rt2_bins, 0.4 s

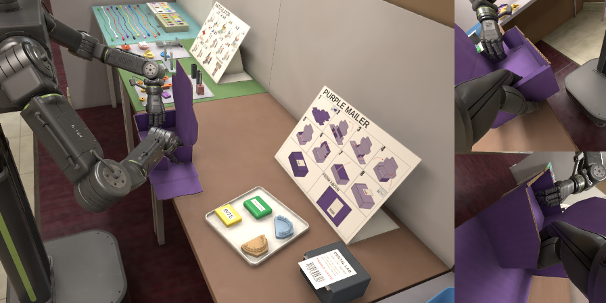R 439 -104 18, 40 2 -92, 10 99 7, 0, tips 12 33 104, 17 43 104, 7 42 105, -10 42 102, -24 41 92. L 409 127 20, -19 6 -98, 3 100 6, 16, tips 12 -34 105, 18 -62 105, 4 -64 105, -11 -59 102, -24 -60 92. Base. Camera 164 -1087 807, 35 73 -59, 92 -39 6

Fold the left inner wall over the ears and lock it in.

0 128 128 130 128 128 128 255 126 113 139 128 138 135 128 134 132 127 130 129 127 129 129 130 126 143 122 119 131 32 128 155 127 128 115 128 128 116 128 128 112 128 128 114 126 128 128 128
